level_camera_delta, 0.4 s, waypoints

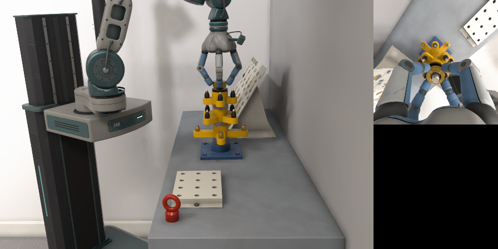R 98 229 1247, 0 100 0, -100 0 8, 42, tips 0 -31 157, 32 0 157, 0 30 158, -31 0 157. Base. Camera 482, -1 29 96, 100 4 0

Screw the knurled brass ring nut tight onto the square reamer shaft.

R500500500500504500482t500511495i485500494m500483494r517500494 B500500500
